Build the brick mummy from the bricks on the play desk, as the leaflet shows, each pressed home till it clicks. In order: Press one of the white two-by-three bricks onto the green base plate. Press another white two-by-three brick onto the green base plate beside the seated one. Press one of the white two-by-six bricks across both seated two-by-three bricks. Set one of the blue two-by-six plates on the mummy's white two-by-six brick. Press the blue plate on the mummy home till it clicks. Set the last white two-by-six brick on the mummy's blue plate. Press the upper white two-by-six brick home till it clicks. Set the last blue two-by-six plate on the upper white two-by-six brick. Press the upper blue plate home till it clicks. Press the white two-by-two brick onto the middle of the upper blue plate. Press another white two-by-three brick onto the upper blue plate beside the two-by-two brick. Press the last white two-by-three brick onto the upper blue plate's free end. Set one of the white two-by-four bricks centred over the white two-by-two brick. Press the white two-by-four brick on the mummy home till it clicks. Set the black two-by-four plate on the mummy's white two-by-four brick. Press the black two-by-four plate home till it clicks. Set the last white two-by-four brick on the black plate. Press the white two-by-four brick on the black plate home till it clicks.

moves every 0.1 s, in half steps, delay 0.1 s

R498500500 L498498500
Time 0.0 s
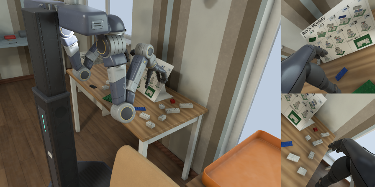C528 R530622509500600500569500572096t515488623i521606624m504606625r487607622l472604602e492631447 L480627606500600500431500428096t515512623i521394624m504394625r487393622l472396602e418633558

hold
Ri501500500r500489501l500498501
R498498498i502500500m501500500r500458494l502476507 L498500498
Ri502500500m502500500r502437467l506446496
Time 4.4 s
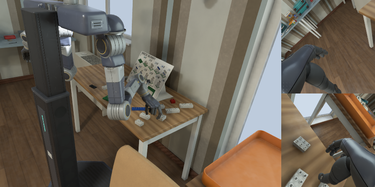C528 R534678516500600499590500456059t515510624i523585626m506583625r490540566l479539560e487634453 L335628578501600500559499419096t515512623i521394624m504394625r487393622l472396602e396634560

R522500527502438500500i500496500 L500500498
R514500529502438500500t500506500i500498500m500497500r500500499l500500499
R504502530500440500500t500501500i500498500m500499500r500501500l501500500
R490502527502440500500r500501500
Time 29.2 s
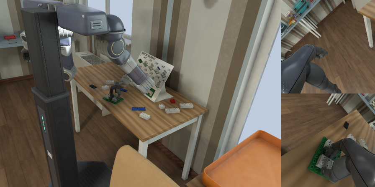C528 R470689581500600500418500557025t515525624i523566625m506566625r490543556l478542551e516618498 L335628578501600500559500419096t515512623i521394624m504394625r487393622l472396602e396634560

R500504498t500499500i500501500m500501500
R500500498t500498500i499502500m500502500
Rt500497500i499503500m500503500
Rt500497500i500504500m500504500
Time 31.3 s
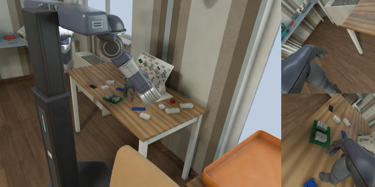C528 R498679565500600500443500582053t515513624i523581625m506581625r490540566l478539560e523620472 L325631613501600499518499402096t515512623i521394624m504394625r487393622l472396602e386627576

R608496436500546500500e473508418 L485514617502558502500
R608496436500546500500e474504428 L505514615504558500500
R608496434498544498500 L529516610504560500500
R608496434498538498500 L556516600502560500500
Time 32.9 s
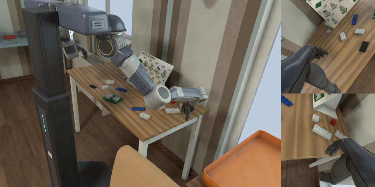C528 R585678515500600500496500600053t515513624i523581625m506581625r490540566l478539560e529609445 L387644664499600500403499477096t515512623i521394624m504394625r487393622l472396602e391612597

hold
hold
hold
R498500498
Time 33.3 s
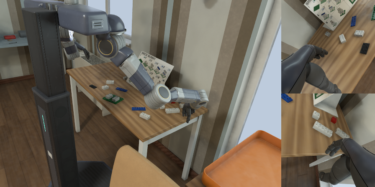C528 R586680515500600500496500600053t515513624i523581625m506581625r490540566l478539560e529610447 L389644664500600500402500480096t515512623i521394624m504394625r487393622l472396602e393612597

hold
hold
R500500498 L498498498
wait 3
B503501501
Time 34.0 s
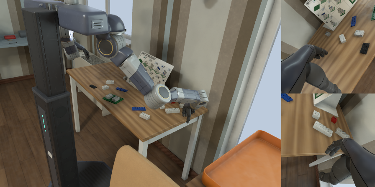C528 R586681515500600500496500600053t515513624i523581625m506581625r490540566l478539560e529610447 L389644664500600500402500480096t515512623i521394624m504394625r487393622l472396602e393612597

B511504504
B523508508
B535513511
B543516513
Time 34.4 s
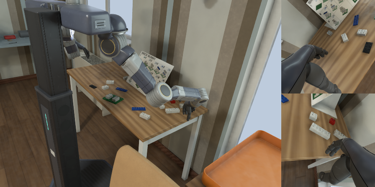C528 R588680523500600501494499600053t515513624i523581625m506581625r490540566l478539560e532610453 L389643669500600501402501478096t515512623i521394624m504394625r487393622l472396602e394612601

B548518515
B549518516
B548517516
L496496494500500500500 B542515514
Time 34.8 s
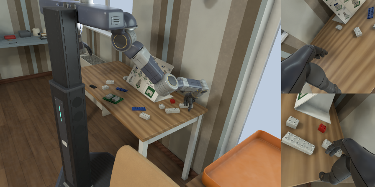C528 R596681552500600500489500599053t515513624i523581625m506581625r490540566l478539560e542610478 L390645690500600500404500474096t515512623i521394624m504394625r487393622l472396602e398612619

L496496494 B534513512
B524509508
B513505504
hold
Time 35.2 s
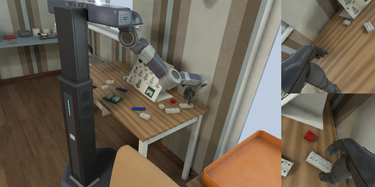C528 R600681571500600500486500599053t515513624i523581625m506581625r490540566l478539560e549610497 L389645702500600500404500471096t515512623i521394624m504394625r487393622l472396602e399612633

hold
hold
hold
L504502504
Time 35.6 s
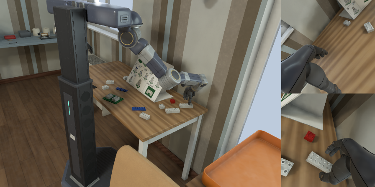C528 R599680570500600500486500599053t515513624i523581625m506581625r490540566l478539560e549610498 L389644700500600500404500470096t515512623i521394624m504394625r487393622l472396602e399612634

hold
hold
hold
hold
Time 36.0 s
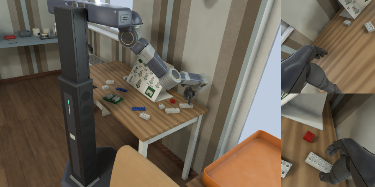C528 R599681571500600500486500599053t515513624i523581625m506581625r490540566l478539560e549610498 L390644701500600500404500471096t515512623i521394624m504394625r487393622l472396602e400612634

R498502498t500501500i500499500
R498516504t500506500i500495500m500496500
R497528510
R498532508i500495500m500495500
